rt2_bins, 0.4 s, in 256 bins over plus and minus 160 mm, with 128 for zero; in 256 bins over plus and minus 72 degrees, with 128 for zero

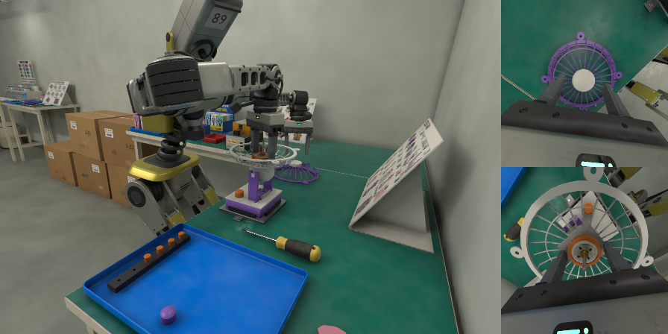R 353 -123 171, 0 0 -100, -82 58 0, 67. L 385 208 102, 9 -24 -97, -93 -37 0, 70. Base. Camera 575 -789 375, -34 88 -33, 93 37 3

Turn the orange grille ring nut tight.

0 128 128 128 128 128 128 192 128 128 128 128 128 128 93 128 128 128
